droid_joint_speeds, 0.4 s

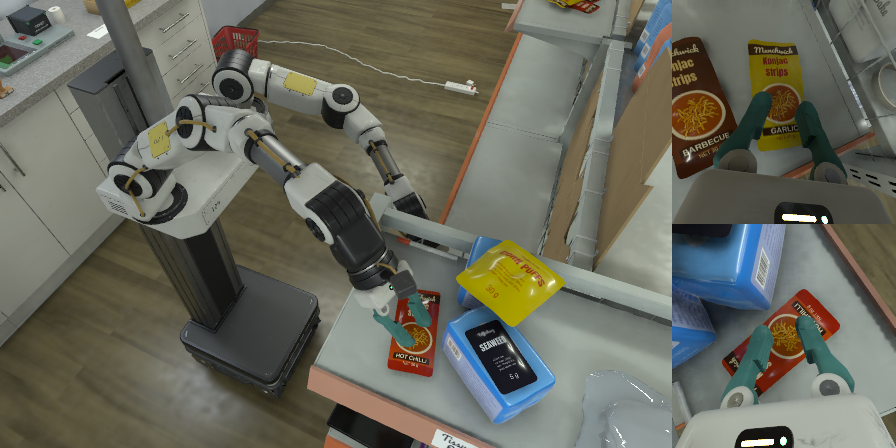R joints -9 46 -45 54 -141 -46 -11, 696 -326 381, 67 -21 -71, -29 -96 0, 23. L joints 20 100 73 58 68 -20 26, 701 -5 36, 68 -40 -62, -51 -86 0, 24. Torso joints 803. Camera 743 -625 961, -30 56 -77, 90 43 -4

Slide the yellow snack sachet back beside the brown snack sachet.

[0.02, 0.06, 0.03, 0.02, 0.04, 0.08, -0.03, 0.68, -0.10, 0.07, -0.01, -0.19, 0.14, 0.07, -0.16, 0.67, 0.000]
